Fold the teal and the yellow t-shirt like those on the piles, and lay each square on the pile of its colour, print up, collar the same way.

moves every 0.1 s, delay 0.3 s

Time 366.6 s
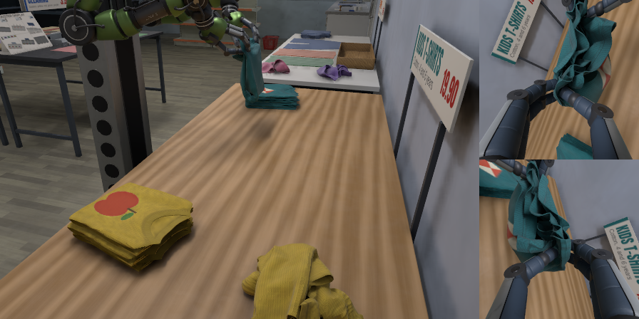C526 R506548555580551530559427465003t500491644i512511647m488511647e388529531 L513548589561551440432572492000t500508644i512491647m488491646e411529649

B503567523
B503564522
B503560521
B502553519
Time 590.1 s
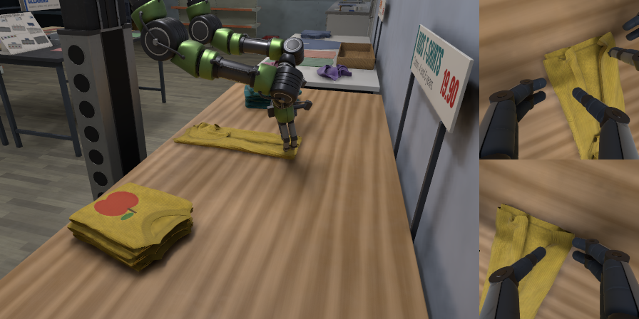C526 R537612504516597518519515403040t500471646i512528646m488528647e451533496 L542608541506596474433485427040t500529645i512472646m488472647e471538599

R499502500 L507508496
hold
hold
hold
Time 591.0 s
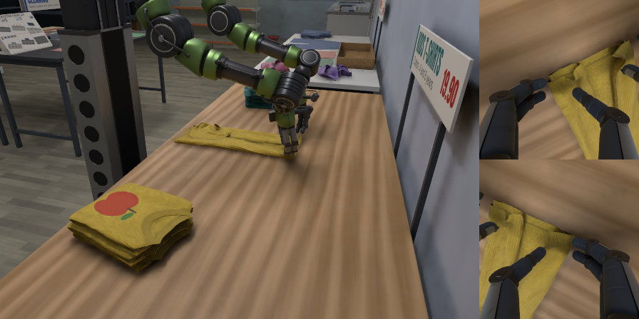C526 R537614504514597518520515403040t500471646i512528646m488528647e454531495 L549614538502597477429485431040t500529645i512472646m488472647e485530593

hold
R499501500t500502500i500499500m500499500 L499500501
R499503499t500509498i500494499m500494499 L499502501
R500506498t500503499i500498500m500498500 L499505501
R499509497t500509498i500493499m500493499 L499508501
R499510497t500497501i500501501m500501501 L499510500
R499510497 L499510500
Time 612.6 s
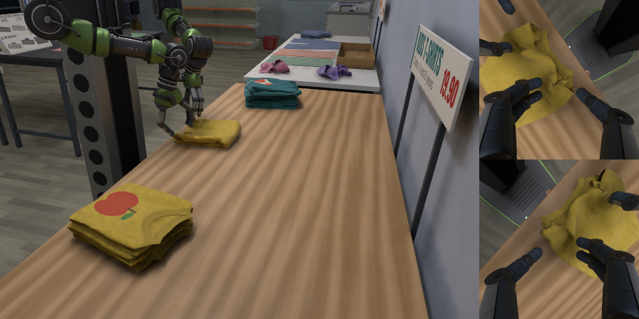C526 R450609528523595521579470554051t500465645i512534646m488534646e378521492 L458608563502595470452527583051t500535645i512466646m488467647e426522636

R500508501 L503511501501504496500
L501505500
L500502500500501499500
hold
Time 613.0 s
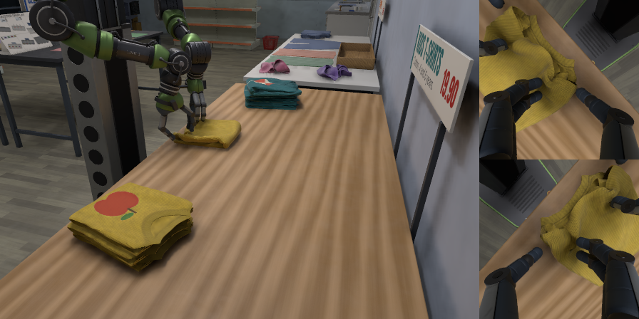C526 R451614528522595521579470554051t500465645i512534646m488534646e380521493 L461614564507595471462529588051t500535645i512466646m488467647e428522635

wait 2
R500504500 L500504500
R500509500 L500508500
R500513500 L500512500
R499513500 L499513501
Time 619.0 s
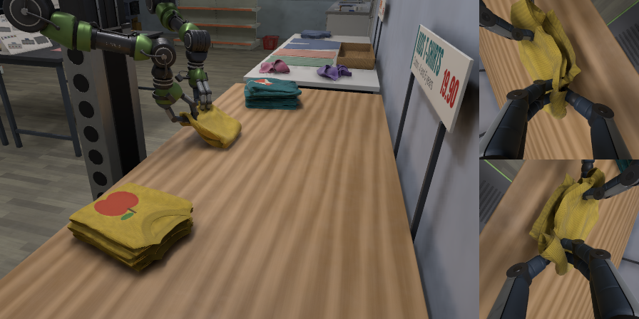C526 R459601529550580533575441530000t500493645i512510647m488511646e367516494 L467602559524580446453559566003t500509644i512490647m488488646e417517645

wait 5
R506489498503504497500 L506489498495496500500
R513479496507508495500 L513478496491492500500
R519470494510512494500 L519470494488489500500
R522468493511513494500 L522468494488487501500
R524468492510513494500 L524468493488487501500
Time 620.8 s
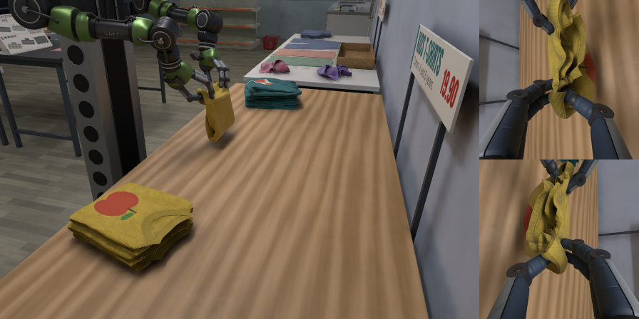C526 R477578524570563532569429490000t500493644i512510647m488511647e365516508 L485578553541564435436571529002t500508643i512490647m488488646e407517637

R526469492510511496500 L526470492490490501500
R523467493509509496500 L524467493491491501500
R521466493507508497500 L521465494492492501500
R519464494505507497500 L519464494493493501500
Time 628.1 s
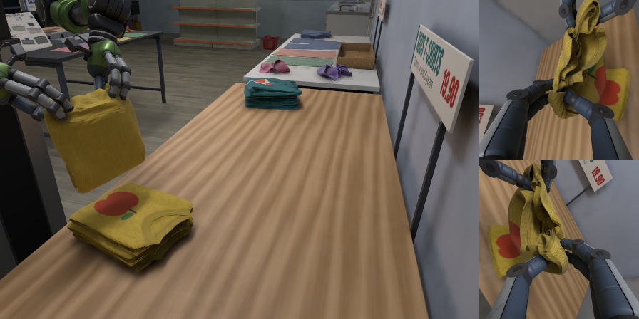C526 R420553402587550505544428446000t500494644i512510647m488511647e298516421 L435553428539550423433573514001t500508643i512490647m488489646e365515532

R482515512499500501500 L481514513
R482516511 L482516512501500501500
R483518511499500502500 L483518510
R484519509499500502500 L485520509502500501500
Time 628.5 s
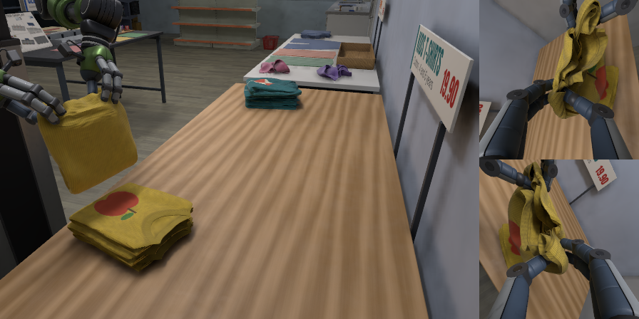C526 R413557406586551504545428447000t500494644i512510647m488511647e290512420 L429557433539551424433573514001t500508643i512490647m488489646e363511539

R487522508499500503500 L487522507503500501500
R490522506 L490522506503499501500
R493521504500500503500 L493520504
R496517502 L496516503502500501500
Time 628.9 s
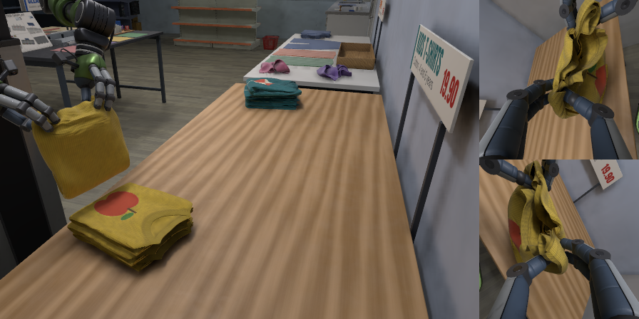C526 R408563409585552503546428448000t500494644i512510647m488511647e285509417 L423563436539552424432572515001t500508643i512490647m488489646e363508545

L498510501
R499505500 L500505500501500500500
hold
hold
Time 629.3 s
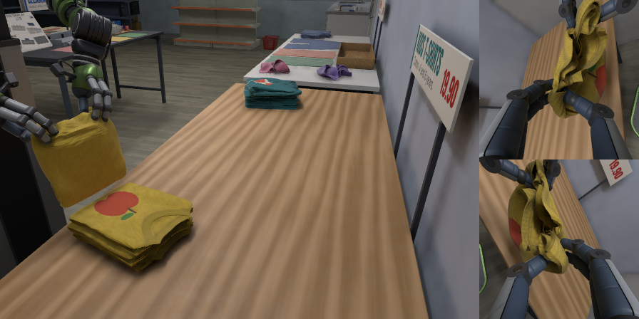C526 R406569411584555503548429448000t500494644i512510647m488511647e285509415 L421569437539555426431571516001t500508643i512490647m488489646e365508546

R500500500
hold
hold
hold
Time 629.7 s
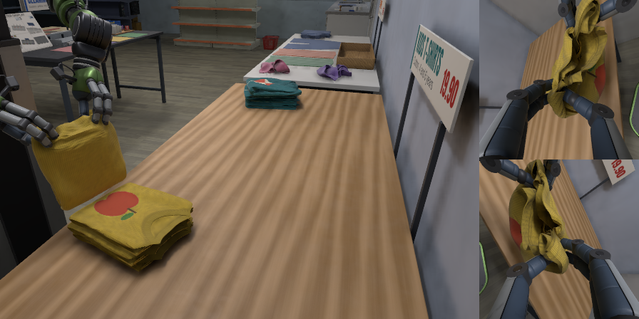C526 R405570411584555503548429448000t500494644i512510647m488511647e285509415 L421570437539555426432571517001t500508643i512490647m488489646e366508546

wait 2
R503503498 L503503499500500501500
R507506497501501501500 L507506497
R513510493502501502500 L513510494500499503500
R519513491504502503500 L518513491500499505500
R523513488507503503500 L523513488499497508500
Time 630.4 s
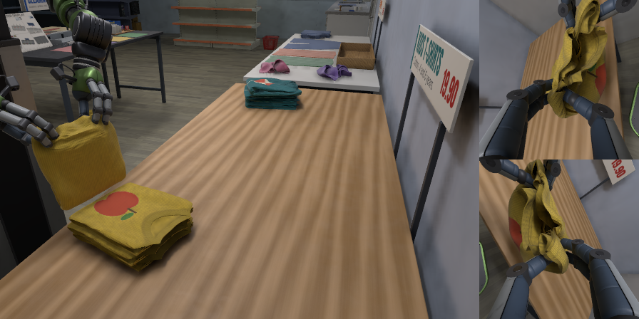C526 R406570411584555503548429448000t500494644i512510647m488511647e286509415 L421570437539555426431571517001t500508643i512490647m488489646e365509545

R524512486510504503500 L525512487498496510500
R524511485512505503500 L525511486498495512500
R524511485514506504500 L524511486497495513500
R524511486514506504500 L523511486497494515500
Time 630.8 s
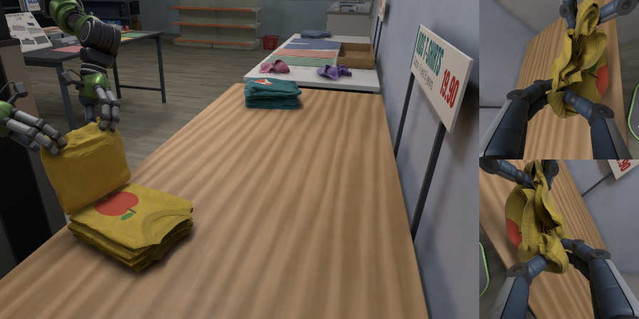C526 R412575408582557504549434444000t500494644i512510647m488511647e295514418 L427574434537557426427566515001t500508643i512490647m488489646e364514535

R523512486515506505500 L523512487497494515500
R521512486514505505500 L522512487498494516500
R520513487514505506500 L521513488498495516500
R519513488514505506500 L520513489499495516500
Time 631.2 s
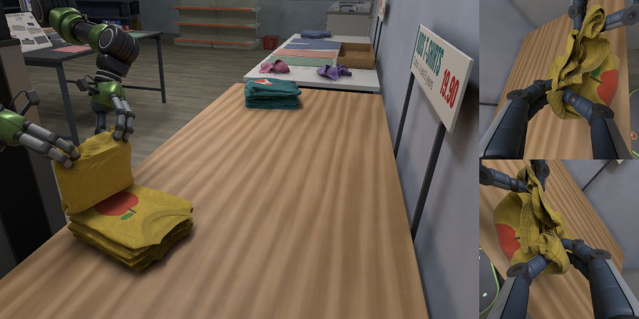C526 R419578403580560508548445431000t500494644i512510647m488511647e307520419 L435578430533560427417555508001t500508643i512490647m488489646e368519523

R519513488514506507500 L519513489499495515500
R518513489514506508500 L518513490500494515500
R518513489513506509500 L518514490501494515500
R517514490513506509500 L517514490502494515500
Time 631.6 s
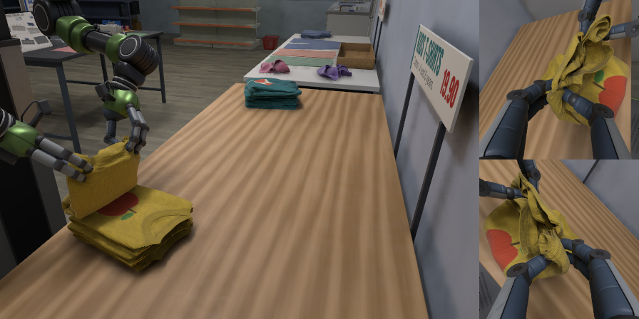C526 R426583399576563513547460421000t500494644i512509647m488511647e318523416 L442583426526563427408539502001t500507643i512490647m488489646e375523514

R517514490512506509500 L517514490503494515500
R516514490512506509500 L516514491503494515500
R515514490512506510500 L515514491503494515500
R514513491512506510500 L515513492503494515500
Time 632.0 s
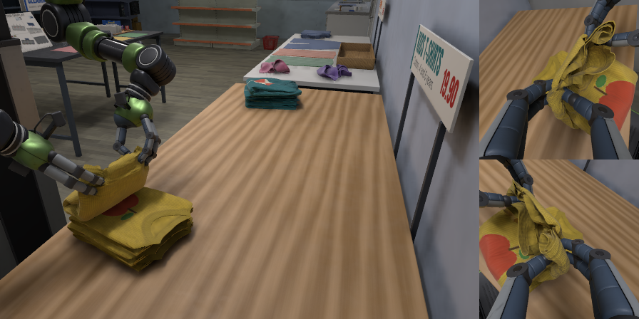C526 R432588396571568518544477413000t500494644i512509647m488511647e328526411 L448588423519568429403523496000t500507643i512490647m488489646e384525507

R513513492511506511500 L514512492504494515500
R513512492511505511500 L513511493504495516500
R512511493511505511500 L512511493504495516500
R511510493512504511500 L512510494504496516500
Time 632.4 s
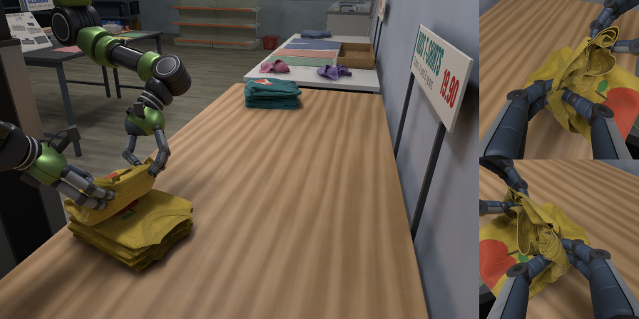C526 R437593393564573523540494408000t500494644i512509647m488511647e338526406 L453592419512573433401507490000t500507643i512491647m488490646e394526501

R510509494512503510500 L511509494504497515500
R508507495511502509500 L509507496503498513500
R506505496508502507500 L506505497502498510500
L503503499501499506500
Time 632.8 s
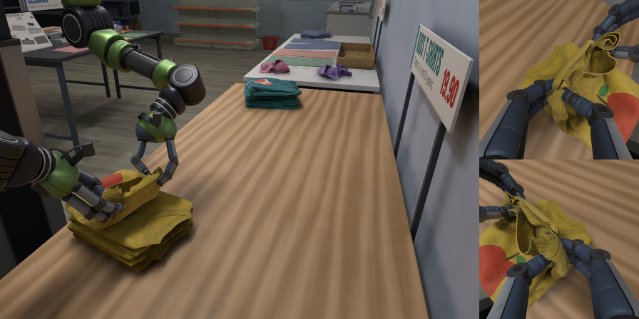C526 R441597391556577530535511407000t500494644i512509647m488511647e348526400 L457596417502577436402489484000t500507643i512491647m488490646e404526495

R500501499502501502500
hold
R499499500 L499499500
hold
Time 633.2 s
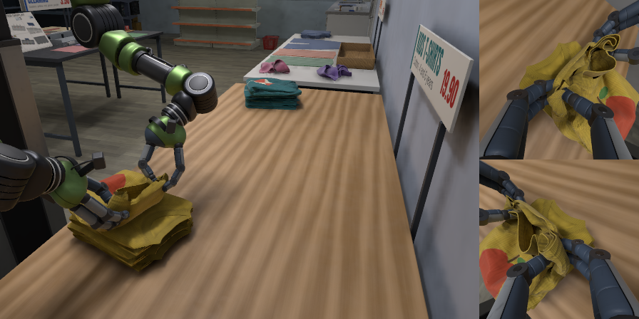C526 R443598389551578535532521408000t500494644i512509647m488510647e353525396 L459598416494578438404479482000t500507643i512491647m488490646e409525493

hold
hold
hold
hold
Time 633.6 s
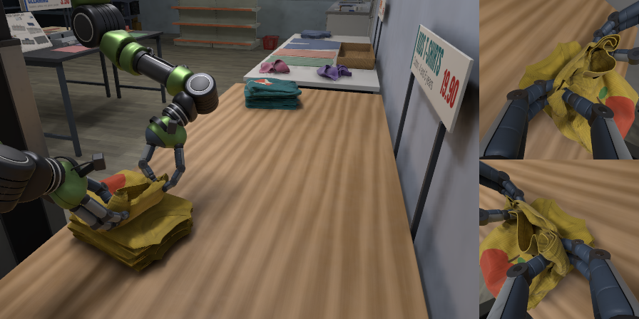C526 R443598389551578536531522408000t500494644i512509647m488511647e353525396 L459598416494578438404479482000t500507643i512491647m488490646e409525492

hold
hold
hold
hold
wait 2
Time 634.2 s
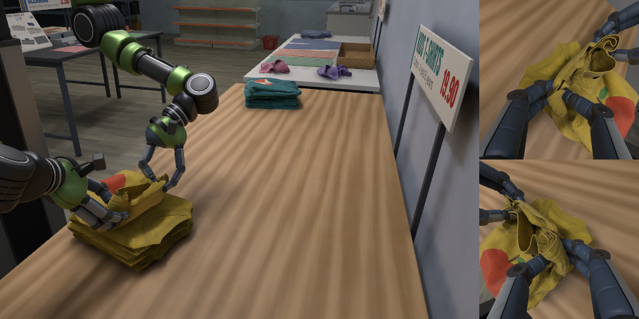C526 R443598389551578536531522408000t500494644i512509647m488510647e353525396 L459598416494578438404479482000t500507643i512491647m488490646e409525492

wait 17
R501500500501500501500 L501500500500499502500
R502501498503501502500 L503501499501499504500
R505502497505501504500 L505502498501499506500
R506503495506501505500 L507502497502499508500
R507503494507501506500 L508503497502499509500
R507503494507501507500 L509503497502499509500
R507502494507501507500 L509503497502499509500
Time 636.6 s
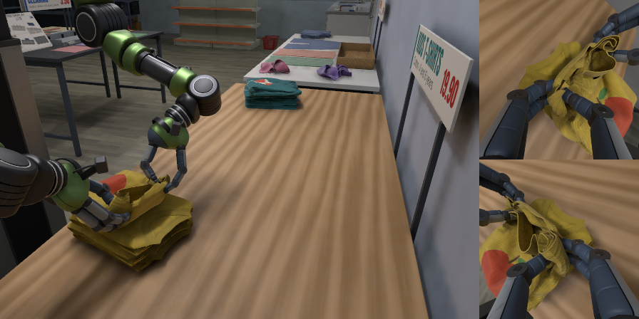C526 R445599389549578539530527408000t500494644i512509647m488510647e357524393 L460599415490578439405473481000t500507643i512491647m488490646e413524490

R507502495507501507500 L509502497502499509500
R506502494507501507500 L509502497502499510500
R506502494507501506500 L508502497502499510500
R505502495506501505500 L507501497502500508500
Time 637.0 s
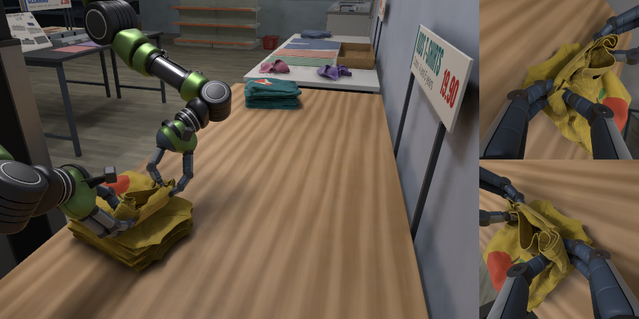C526 R447600387543579544527536411000t500494644i512509647m488510647e365521388 L463600414482578440409464479000t500507643i512491646m488490646e421522486

R504501496505500504500 L505501498502500506500
R502500498503500503500
hold
hold
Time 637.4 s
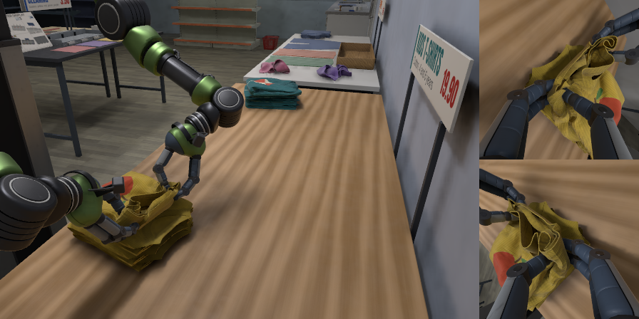C526 R449601385538578550523544413000t500494644i512509647m488510647e372517382 L466601413475578442413456478000t500507643i512491646m488490646e430518482

hold
hold
hold
hold
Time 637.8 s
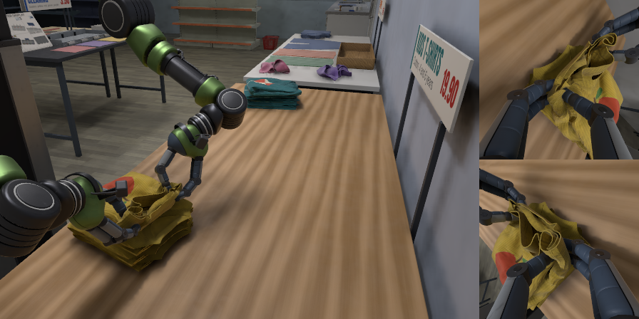C526 R449601385537578551523546414000t500494644i512509647m488510647e374516381 L466601413474578442414455478000t500507643i512491646m488490646e431517482

hold
R498499501 L499499502
hold
hold
hold
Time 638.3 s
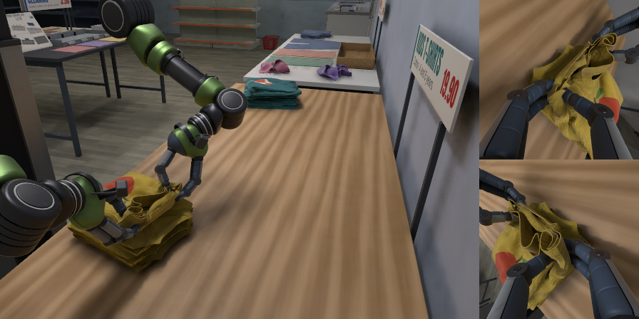C526 R450601385537578551523546414000t500494644i512509647m488510647e374516381 L466601413474578443414455478000t500507643i512491646m488490646e431517482

hold
R499499499 L501499501
R500499498t500522486i500479488m500480489 L502500501t500479487i500519489m500517491
R500500497t500503497i500496496m500496497 L503500501t500498497i500503496m500502497
R500500496499500501500t500485501i500512499m500511500 L504500502501499500500t500514502i500488500m500489501
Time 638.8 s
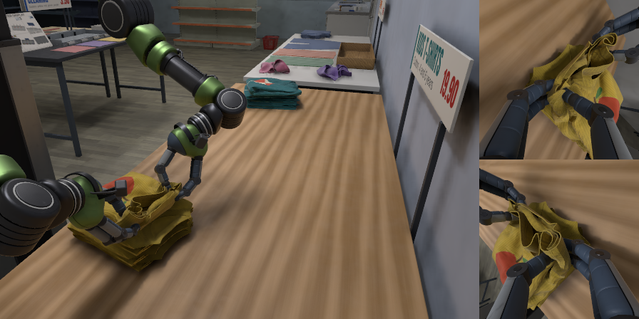C526 R449601385537578551523546414000t500494644i512509647m488510647e374516381 L466601413474578443414455478000t500507643i512491646m488490646e431517482

R500501495499501501500t500481502i500515500m500514500 L505500502502499500500t500518503i500485500m500486501
R500501495499501501500t500480502i500516500m500514500 L505501503t500518503i500485501m500485501
R500501495499501502500t500491501i500508500m500507500 L505501502502499500500t500509502i500492501m500493501
R500500494498501502500t500498500i500502500 L505501503502499499500t500502501i500498501
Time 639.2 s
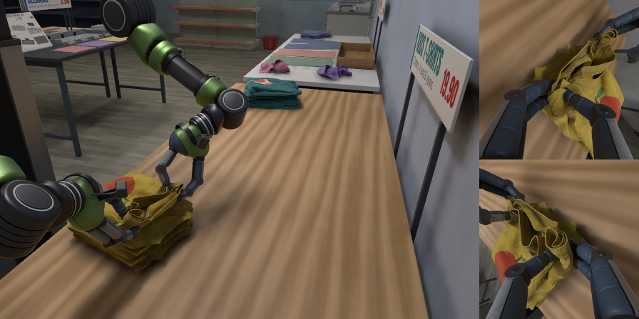C526 R450602384537578551523545414011t500487644i512514646m488515646e375515380 L467602413474578443414455477012t500514643i512485646m488485646e433517481

R500501494497501503500 L506501503503498499500t500499500i500501500m500497501
R500501493496502503500t500505499i500497500m500496500 L506501504504498498500
R500501493496503504500t500509498i500493499m500493499 L505501504506497498500m500496501
R499501492495504504500t500510497i500492498m500491498 L505501505507496498500m500495502
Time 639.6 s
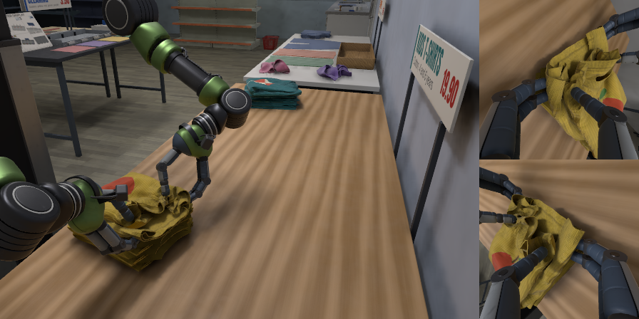C526 R450602382536579549521544413034t500474645i512525646m488524646e376515379 L469602414475579444414456475033t500526646i512475647m488478646e434516481

R499500492494505505500i500494499m500494499 L505501505507496497500m500494502
R498500492494505505500t500502500 L505500505507495497500
R498499492494505505500t500499502i500500501m500500501 L505499505507496497500
R498499492495504504500t500498502 L507498505507495498500m500501500
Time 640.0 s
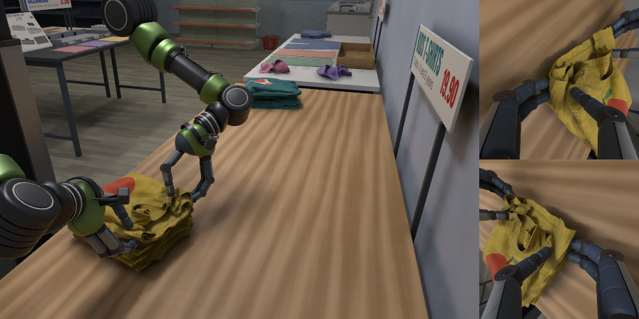C526 R450603379534583544516541410018t500483643i512518645m488517645e375516380 L471603415478583449414459470031t500526646i512476647m488478646e432517482

R499498490495504504500t500498501 L509498505506495498500m500502499
R499498489495504504500 L509499506506495498500m500503499
R498499487495505504500 L510499507506496498500
R498499487496505504500t500493501i500506501m500507501 L511499508506496498500
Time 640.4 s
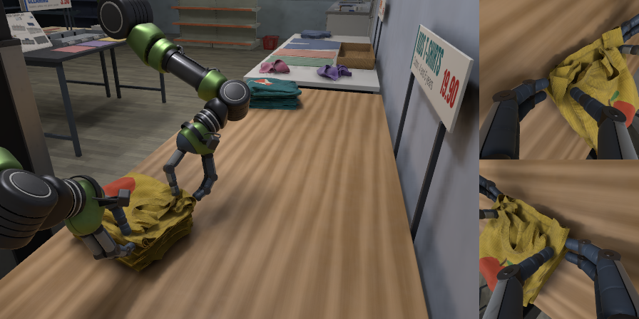C526 R450603376531588537509536407017t500483644i512518646m488516646e372517382 L474603417483588455415464462034t500526646i512476647m488474647e430518483

R497499487496505504500 L511499508505495498500
R496497488496505503500 L510499509505495498500
R495495488496505502500m500503500 L508496510504495498500
R494492489497505502500 L507492510503495498500
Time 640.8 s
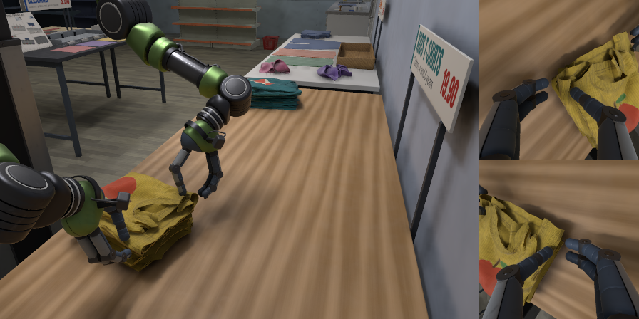C526 R449603371529591531502531405024t500479645i512520646m488519646e371518382 L477603419487591460416469456033t500526646i512476647m488476647e430518484

R494489490497505501500 L505489510502495497500
R494486492497505500500 L503486509501495497500
R495484496498505499500 L501484507500495498500
R495482499499505498500 L499482504499495498500
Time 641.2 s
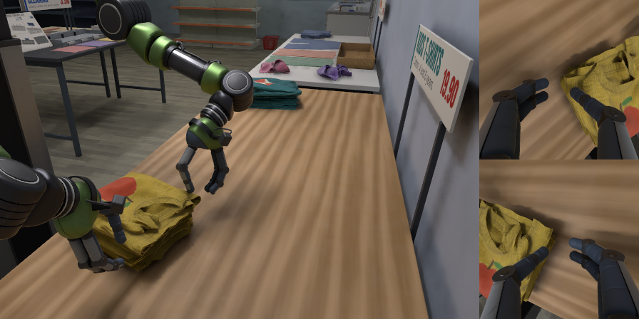C526 R448601367528593525496528404031t500475645i512523647m488524647e368519383 L481601422491593463418472449033t500526646i512476647m488476647e427520486

R496481502500505497500 L496481503498495499500
R495480504500505497500 L494479502497495498500
R495478506500505497500 L492478502497495499500
R494476508500505496500 L490476501496495498500
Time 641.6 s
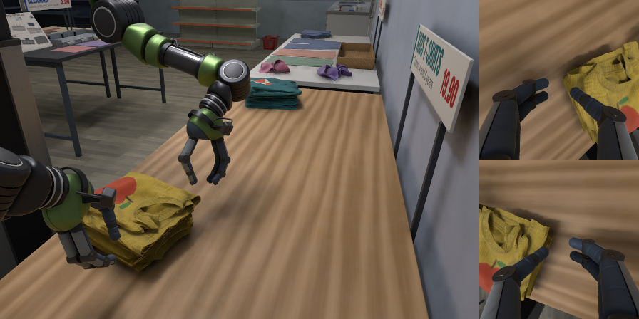C526 R447596366530593522491525404031t500475645i512523647m488524646e363521387 L481596424496593463421475445033t500526646i512476647m488476647e422522488

R494474511501504495500 L488475500496496499500
R495475512502504495500 L487474498495496499500
R496481509 L490481498
R498490506501502498500
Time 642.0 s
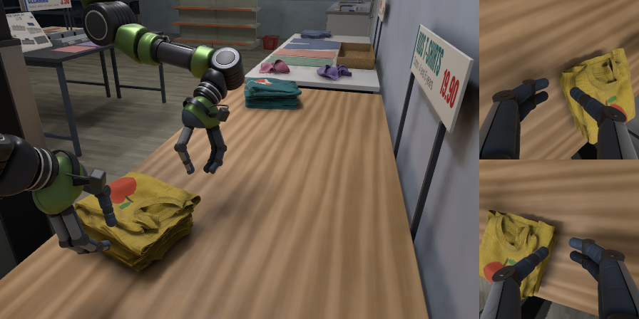C526 R446589367535592520486526404031t500475645i512523647m488524646e356524392 L479589425500592460423474441033t500526646i512476647m488476647e414524492

R499496502 L498496500499499500500
hold
hold
hold
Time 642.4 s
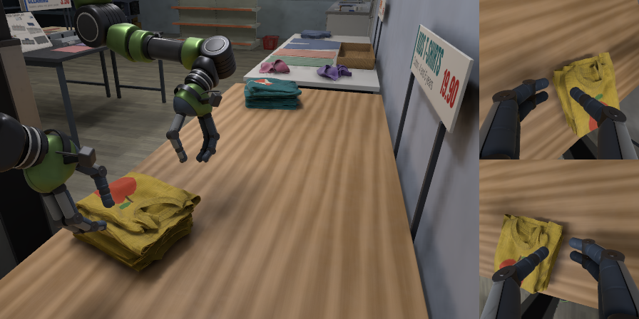C526 R445584370539590520484528405031t500475645i512523647m488524646e353525394 L476584424501590457425472440033t500526646i512476647m488476647e410525493

R500500505501501501500t500508500i500491500m500492500 L497500498500499501500t500491500i500508500m500508500
R502501509502502502500t500512500i500488500m500488500 L494502495500498502500t500487500i500512500m500512500
R505503516504503503500t500511500m500489500 L491503491501497505500i500512500m500511500
R507505521505504504500t500508497i500493497m500493498 L488505489501496507500t500491497i500507498m500507498
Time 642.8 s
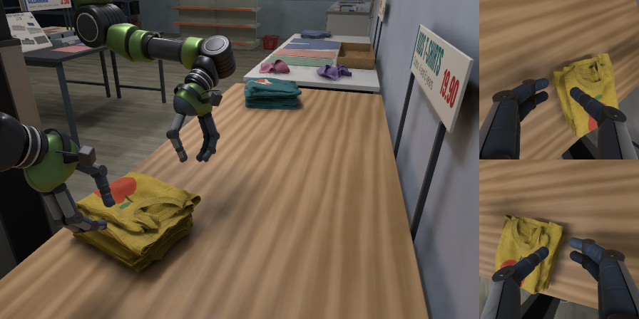C526 R445584370539590520484528405031t500476645i512523647m488524646e353525395 L476584424502590456425472440032t500525646i512476647m488476647e410525494

R508506524506505505500t500503500i500497500m500497500 L488505486501495508500t500497500i500503500m500503500
R509507525507506506500t500507497i500494498m500494498 L486506486501494509500t500492497i500506498m500506498
R508508525507507506500t500515493i500488495m500488495 L486507486502494509500t500485493i500512495m500512495
R508508525508507506500t500501500i500498500m500498500 L486508486502493509500t500502501i500500501m500500501
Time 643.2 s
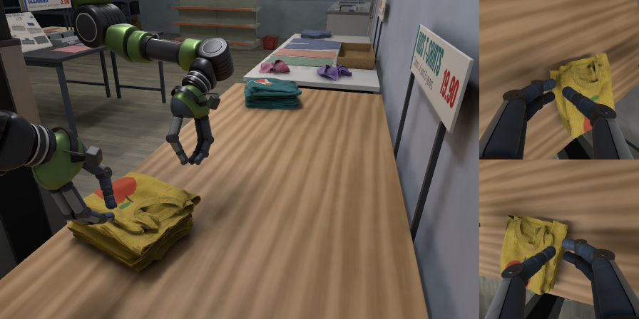C526 R446585375536590523480531407006t500488644i512511646m488512646e353525395 L474585421498590457429469437006t500512644i512488646m488488646e410525493

R507510524508506506500t500493503i500505502m500504502 L487509486502493509500m500496502
R507513523507506505500t500492504 L488511486501494509500
R507516520506505504500 L489514487501495508500
R506519517505504503500 L490518488501496506500
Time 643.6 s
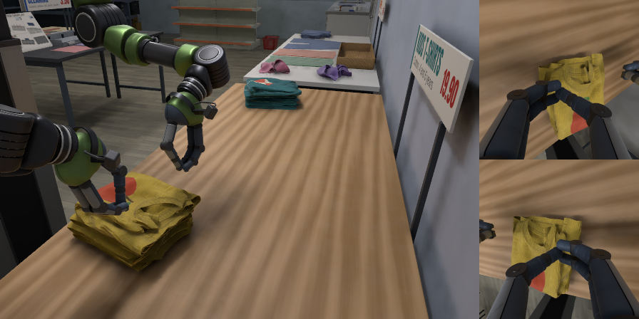C526 R449588383532591527470537412000t500494642i512506645m488506645e354525396 L469588416492591459437463431000t500506643i512493645m488493645e411525492

R505522512 L492521491i500499500
R503524508 L494523493
R501522505 L496520496
R500517503 L497516498
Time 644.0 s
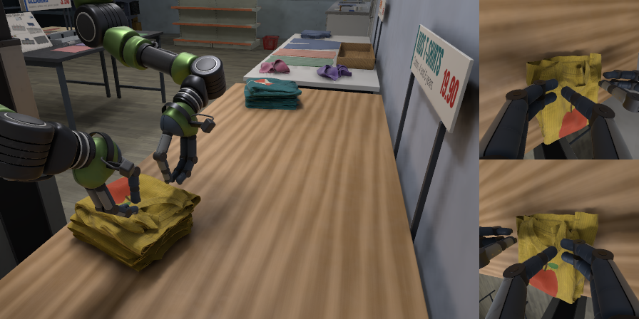C526 R452593390529590532464541416005t500488645i512511646m488510646e357524396 L466593412486590459445459427005t500512645i512490647m488489646e412524490

R500510501499500500500 L498509499
hold
L499501500
hold
